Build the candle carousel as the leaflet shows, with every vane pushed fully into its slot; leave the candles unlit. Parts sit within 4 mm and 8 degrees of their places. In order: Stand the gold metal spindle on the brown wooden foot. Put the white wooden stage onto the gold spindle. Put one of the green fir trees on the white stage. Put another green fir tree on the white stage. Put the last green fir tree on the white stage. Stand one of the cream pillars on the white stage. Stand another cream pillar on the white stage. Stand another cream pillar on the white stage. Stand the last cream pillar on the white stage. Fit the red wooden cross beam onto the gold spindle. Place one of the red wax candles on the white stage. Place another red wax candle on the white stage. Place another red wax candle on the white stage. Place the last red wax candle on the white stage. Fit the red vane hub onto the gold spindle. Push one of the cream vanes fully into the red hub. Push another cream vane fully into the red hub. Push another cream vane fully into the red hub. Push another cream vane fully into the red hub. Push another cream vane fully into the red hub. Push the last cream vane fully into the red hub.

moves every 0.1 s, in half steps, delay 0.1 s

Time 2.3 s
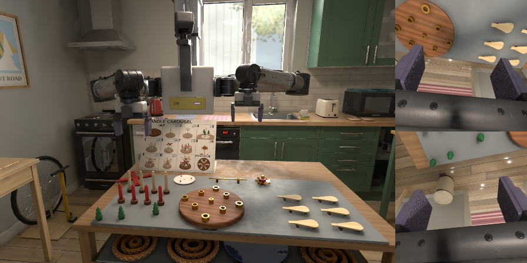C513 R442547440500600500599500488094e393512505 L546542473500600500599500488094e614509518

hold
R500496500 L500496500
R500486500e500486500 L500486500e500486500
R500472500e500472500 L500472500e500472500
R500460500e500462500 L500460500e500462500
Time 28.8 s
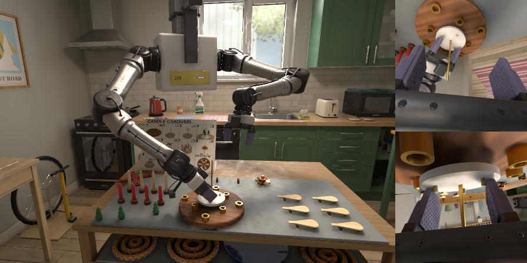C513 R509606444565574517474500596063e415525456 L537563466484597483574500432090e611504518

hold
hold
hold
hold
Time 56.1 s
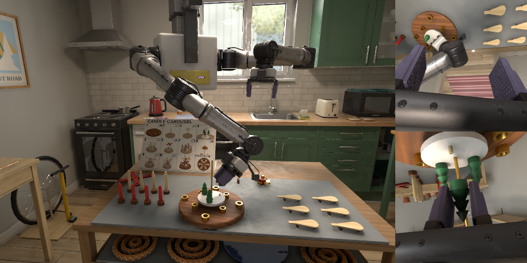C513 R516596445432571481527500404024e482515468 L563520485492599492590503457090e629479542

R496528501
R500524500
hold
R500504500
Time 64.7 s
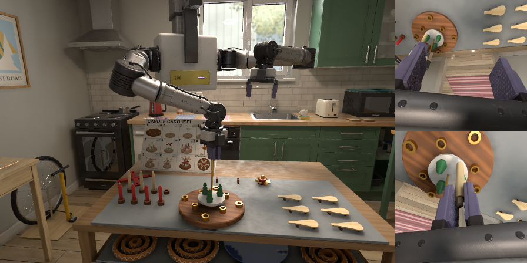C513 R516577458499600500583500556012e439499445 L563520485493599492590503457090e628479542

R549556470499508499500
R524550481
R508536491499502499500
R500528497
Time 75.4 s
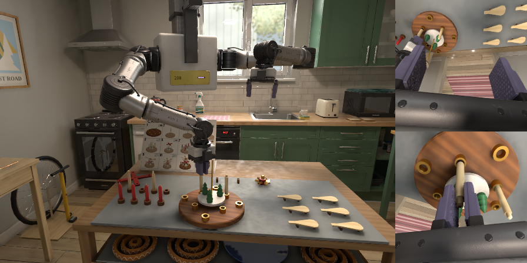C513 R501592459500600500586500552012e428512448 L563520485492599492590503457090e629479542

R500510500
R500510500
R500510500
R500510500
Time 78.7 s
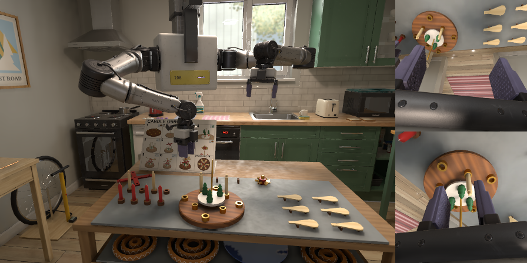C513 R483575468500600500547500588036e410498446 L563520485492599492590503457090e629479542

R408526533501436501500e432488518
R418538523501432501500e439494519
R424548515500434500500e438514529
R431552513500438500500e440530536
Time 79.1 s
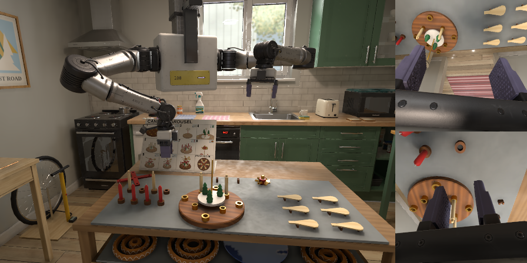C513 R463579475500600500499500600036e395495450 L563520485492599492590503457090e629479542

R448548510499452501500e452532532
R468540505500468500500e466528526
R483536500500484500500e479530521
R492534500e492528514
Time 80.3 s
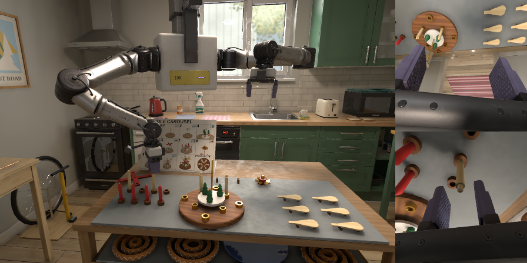C513 R450597477500600500461500592036e384506459 L563520485492599492590503457090e628479542

R500524500
R500518500
hold
hold
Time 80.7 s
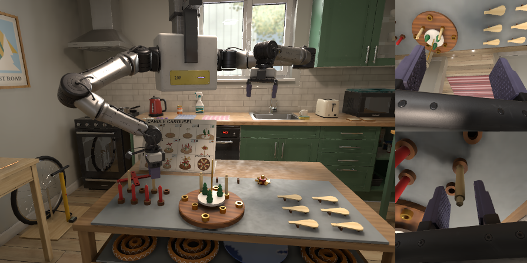C513 R450603477500600500461500592036e386509459 L563520485493599492590503457090e628479542

R500500500500498500471
hold
hold
hold
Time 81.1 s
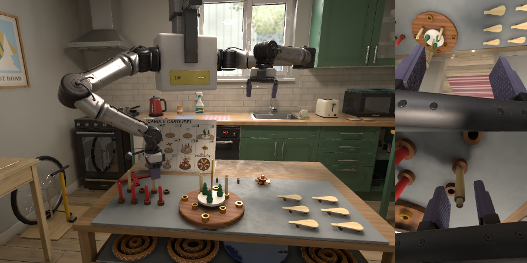C513 R450603477500600500460500592036e386510459 L563520485492599492590503457090e628479542

hold
hold
hold
hold
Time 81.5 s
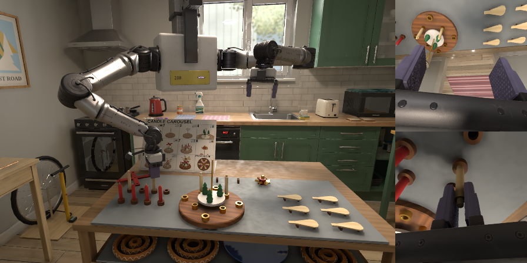C513 R450603477500600500460500592012e386510459 L563520485492599492590503457090e629479542

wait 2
R500488500
R500474500
R500460497
R504452496500502500500
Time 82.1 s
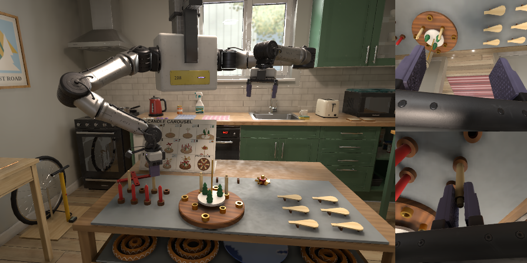C513 R450600477500600500460500592012e385508459 L563520485492599492590503457090e629479542

R525444477500506500500
R550440454500512500500e529468473
R576454431500518500500e556474463
R590472417500520500500e575486461
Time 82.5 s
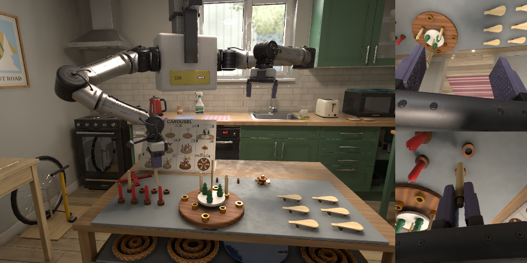C513 R456588472500600500464500593012e386502456 L563520485492599492590503457090e629479542

R597482413500520500500e582494465
R598484411500520500500e583496469
R597488410500522500500e586500475
R592494414499524499500e585506482
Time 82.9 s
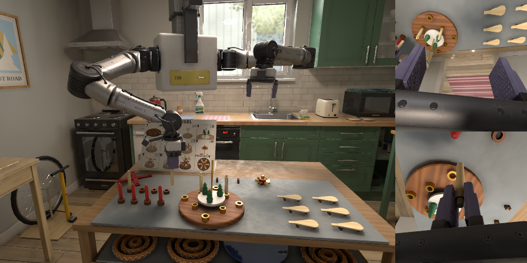C513 R476583453500600501479499598012e404500448 L563520485493599492590503457090e628479542

R580508427499522499500e581512489
R563522444499518499500
R536528469499510499500
R514530489497504500500
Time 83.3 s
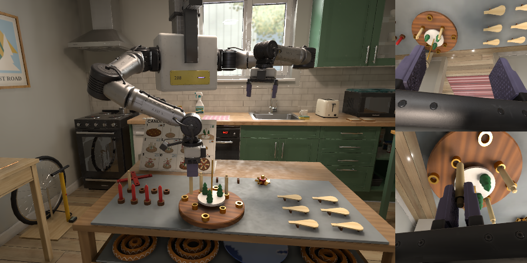C513 R494585437500600501496499600012e421502446 L563520485493599492590503457090e628479542

R501530499499502501500
R500526500
hold
R499506501
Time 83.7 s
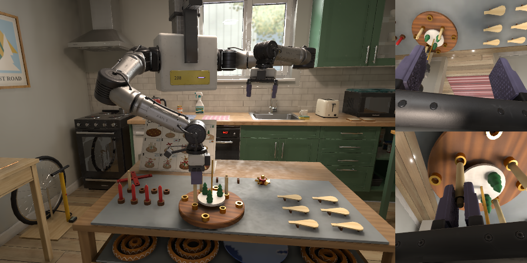C513 R496591435500600500498500600012e425506447 L563520485493599492590503457090e629479542

hold
hold
hold
R497502500
R497506500501500499500
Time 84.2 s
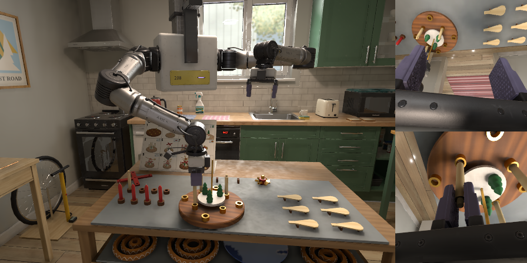C513 R496591435500600500498500600012e425507447 L563520485492599492590503457090e629479542

R497510500
R500510500
R500510500
R500510500
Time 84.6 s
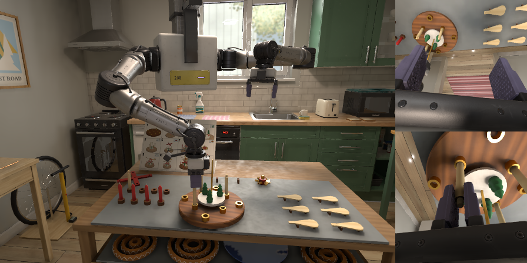C513 R496593435500600501498499600012e425508447 L563520485492599492590503457090e629479542

R500510500
R500510500
R500510500
R500510500
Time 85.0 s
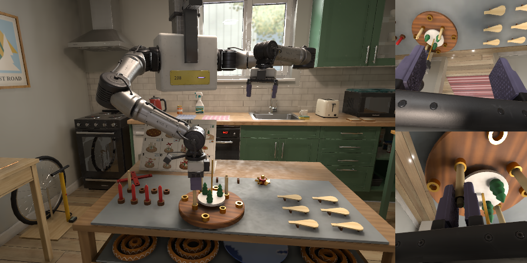C513 R495596435500600501498499600012e425509448 L563520485493599492590503457090e629479542

R500510500
R500508500
hold
R500502500
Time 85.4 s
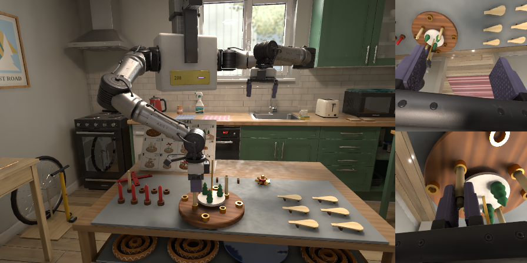C513 R495598435500600501498499600012e426510448 L563520485492599492590503457090e629479542

hold
hold
R500502500500500500516
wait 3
R500500500
hold
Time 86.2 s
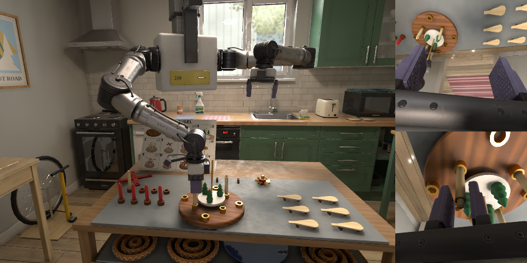C513 R495598435500600501498499600027e426511448 L563520485492599492590503457090e629479542

hold
hold
R500480500
R499458501
R484438504500496500500e473458488
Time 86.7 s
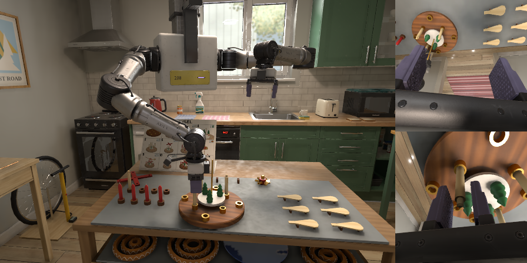C513 R496596436500600501498499600028e425510448 L563520485493599492590503457090e628479542

R468428513500488500508
R441426526500478500500
R417432539500470500500
R400450545500472500500
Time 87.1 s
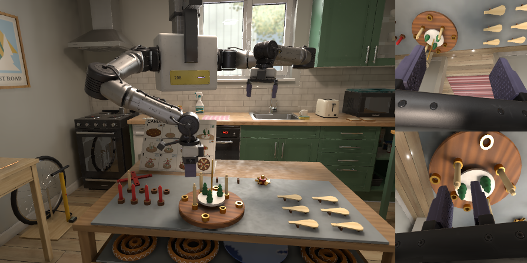C513 R488581439500600500489500599028e415500446 L563520485492599492590503457090e628479542

R393472549501476501500
R390490555501482501500e400476534
R392502556501486501500
R392512556501488501500
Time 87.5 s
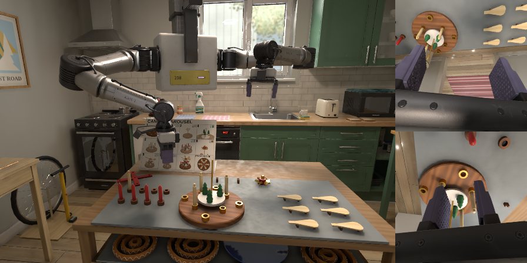C513 R466574449500600500471500596036e392492451 L563520485492599492590503457090e629479542

R392518559500488500500
R395524562500490500500
R400530565500492500500
R412540570
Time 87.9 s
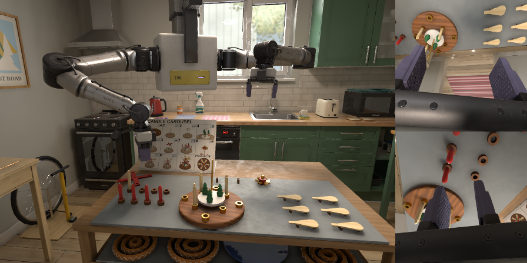C513 R442577462500600500463500593036e370491464 L563520485492599492590503457090e629479542

R426548573501498501500
R444550563
R464546546
R479542524
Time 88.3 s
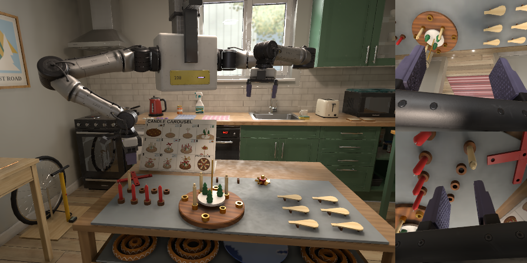C513 R426587477500600500460500592036e359494477 L563520485492599492590503457090e629479542

R493536507
R500522500
hold
hold
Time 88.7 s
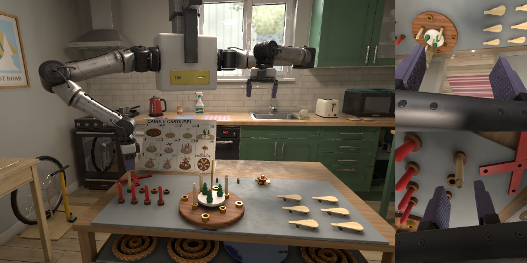C513 R423594481500600500460500592036e359497477 L563520485493599492590503457090e628479542

hold
R500512497
R500526497
R500532500
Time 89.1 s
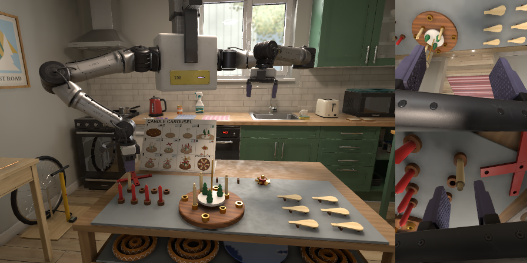C513 R423596480500600500460500592036e360498477 L563520485492599492590503457090e628478542

R500530500
R500524500
R500516500497500500500
R500508500
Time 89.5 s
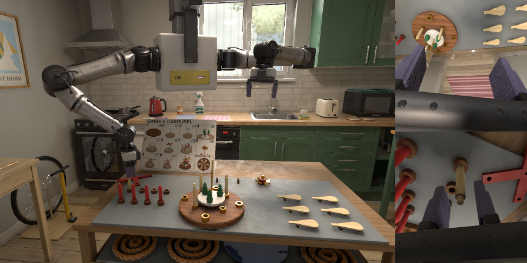C513 R423602480500600500460500592036e362501475 L563520485493599492590503457090e628478542

R500502500500500500500
hold
R500500500500500500471
hold
hold
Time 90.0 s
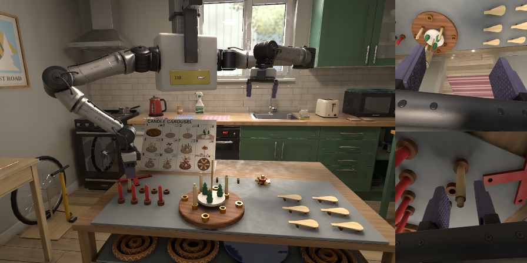C513 R423603480500600499460501592036e362502475 L563520485492599492590503457090e628479542

hold
hold
hold
hold
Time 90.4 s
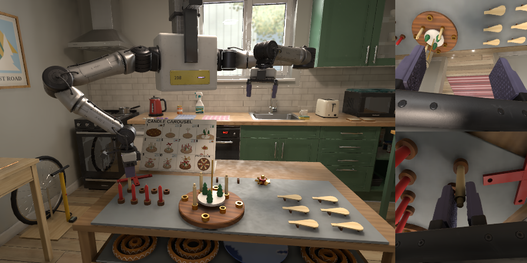C513 R423603480500600499460501592013e362502475 L563520485492599492590503457090e629479542

hold
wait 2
R500488500
R500474500
R500466500
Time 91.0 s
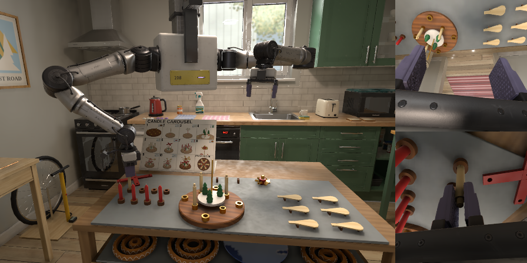C513 R423602481500600499460501592012e362501475 L563520485493599492590503457090e629479542

R503458497500502500500
R517448486500510500500
R534440469501518501500
R563442453501518501500
